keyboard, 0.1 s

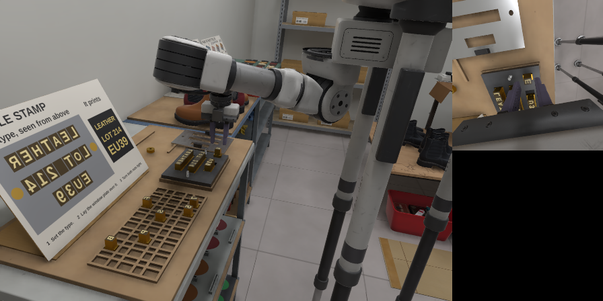R 1 410 974, 0 100 -1, 98 -1 -19, 29. Base. Camera 502, 3 42 91, 100 -6 0

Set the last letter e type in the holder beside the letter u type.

> f1 e1
